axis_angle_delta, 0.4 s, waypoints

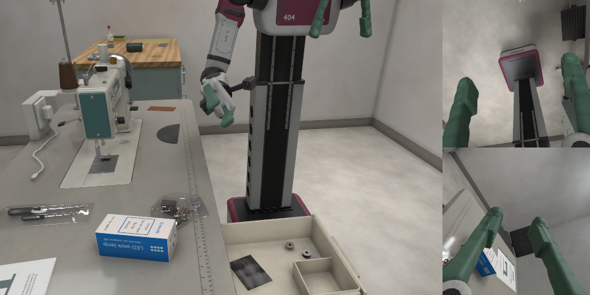R 554 -337 972, 99 -10 1, -7 -60 80, 33. L 521 -77 1126, 0 0 -100, 0 -100 0, 100. Camera 1209 -433 1202, -89 14 -43, 15 99 0

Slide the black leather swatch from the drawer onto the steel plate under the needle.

right position: 5.8 1.0 0.1; rotation: 0.62 0.25 -0.74 31.3; gripper: 3.2
left position: 0.0 0.0 0.0; rotation: -0.86 0.51 -0.05 0.1
